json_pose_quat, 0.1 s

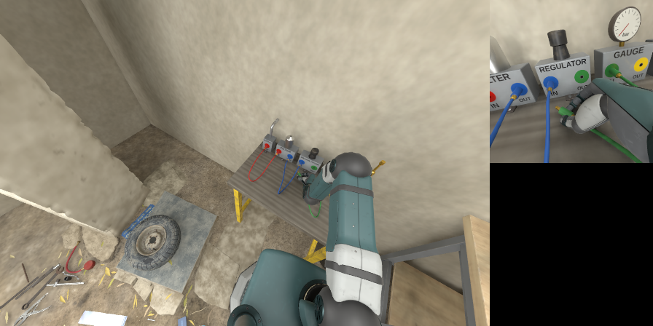R 657 152 11, 44 63 -64, 82 -57 1, 3, tips 17 35 124, 17 61 125, 6 44 66. Base. Camera 6 206 856, 55 28 -79, 45 -89 0
{"arm": {"position": [0.657, 0.152, 0.011], "rotation": [0.195, -0.800, -0.423, -0.378], "gripper": 0.003, "thumb": [0.017, 0.035, 0.124], "index": [0.017, 0.061, 0.125], "middle": [0.006, 0.044, 0.066]}, "base": [0.000, 0.000, 0.000]}

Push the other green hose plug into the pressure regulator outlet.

{"arm": {"position": [0.656, 0.153, 0.007], "rotation": [0.184, -0.807, -0.440, -0.348], "gripper": 0.000, "thumb": [0.018, 0.051, 0.118], "index": [0.018, 0.043, 0.119], "middle": [0.006, 0.044, 0.063]}}
